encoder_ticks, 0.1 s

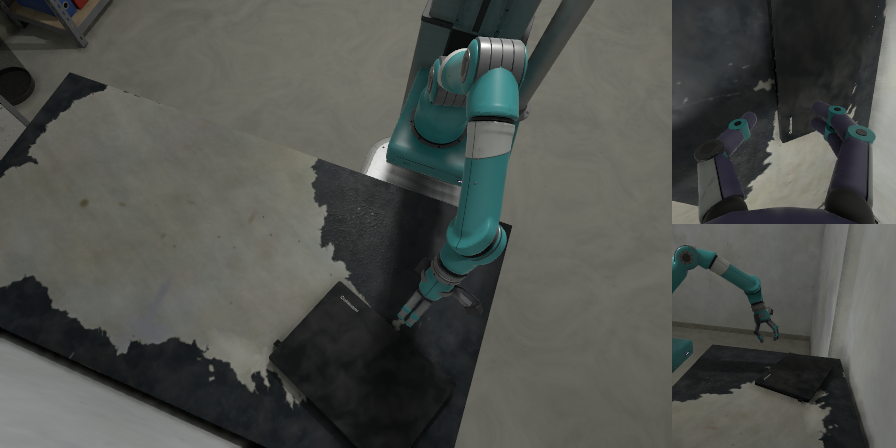R joints -15 30 89 -34 50 37, 553 79 132, 39 -15 -91, 85 -32 41, 56, tips 0 -36 122, 10 35 123, -10 35 123. Torso joints 425. Camera 768 -6 979, -35 -14 -93, -37 93 0
1872,2388,3065,1658,2613,2464,56,0,-36,122,10,35,123,-10,35,123,425

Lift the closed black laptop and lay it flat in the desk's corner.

done
